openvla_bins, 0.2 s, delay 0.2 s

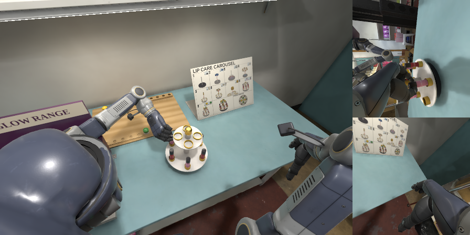R 346 126 448, 0 70 71, 56 -59 58, 96, tips 15 -12 123, 21 106 124, 4 106 125, -13 107 122, -28 104 102. L -26 86 697, 70 45 55, -11 -70 70, 4, tips 17 -34 123, 17 -62 125, 6 -45 63, -10 -43 56, -22 -42 51. Base. Head 34 45. Camera 664, 0 -70 -71

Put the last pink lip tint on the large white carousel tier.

128 128 128 128 128 128 255 128 128 128 128 128 128 128 128 128 128 128 128 128 128 128 126 145 111 128 128 128 0 128 128 128 128 128 128 128 128 128 128 128 128 128 128 128 128 128 128 128 128
